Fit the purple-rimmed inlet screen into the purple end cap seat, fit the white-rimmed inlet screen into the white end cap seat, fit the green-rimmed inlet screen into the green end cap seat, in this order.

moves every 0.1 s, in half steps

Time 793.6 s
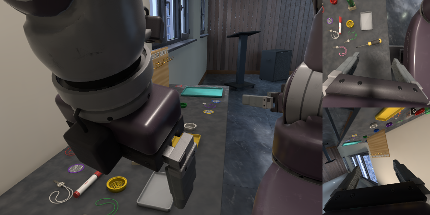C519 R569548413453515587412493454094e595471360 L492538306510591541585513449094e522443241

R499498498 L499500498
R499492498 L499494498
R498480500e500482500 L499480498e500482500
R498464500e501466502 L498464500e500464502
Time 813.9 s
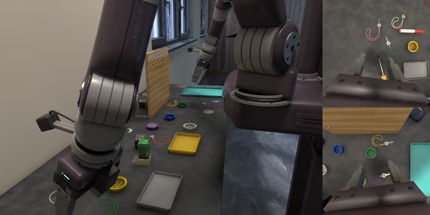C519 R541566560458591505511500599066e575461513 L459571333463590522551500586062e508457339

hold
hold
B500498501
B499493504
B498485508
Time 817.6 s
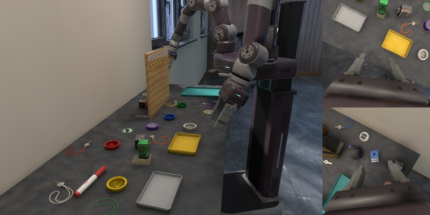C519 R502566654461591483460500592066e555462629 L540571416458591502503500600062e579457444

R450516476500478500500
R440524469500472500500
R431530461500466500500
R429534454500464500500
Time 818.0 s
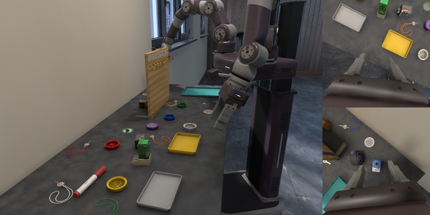C519 R489572647467591476442501582066e545469629 L540571416458591502503500600062e579457444

R430540448501466502500
R435544443501468502500
R447544446500472502500
R460542453500478502500
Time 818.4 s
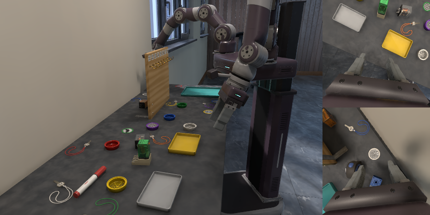C519 R475581635474591469424501565066e533481626 L540571416458591502503500600062e579457444

R470540460500484502500
R479534468501490502500
R490528475
R496522483
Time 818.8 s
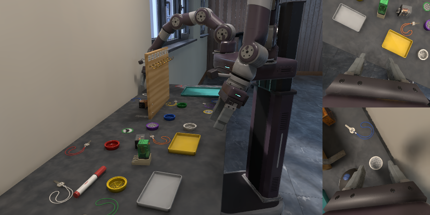C519 R470590628476591467419500559066e528489623 L540571416458591502503500600062e579457444

R498510491500500500500
R500502498
hold
hold
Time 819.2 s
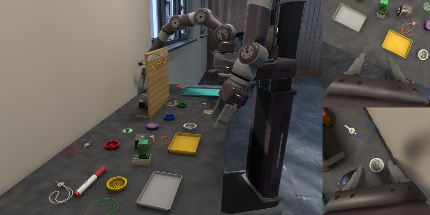C519 R470591627477592467419500558066e527490623 L540571416458591502503500600062e579457444

R498510493
R493524488
R493528488
R496526491
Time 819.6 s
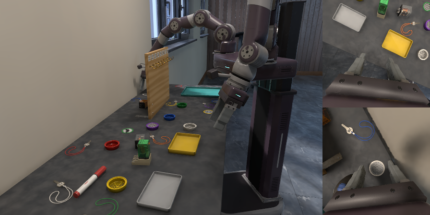C519 R468596624477592467419500558066e526494622 L540571416458591502503500600062e579457444

R499520496
R500518498
R502514499
R500510500
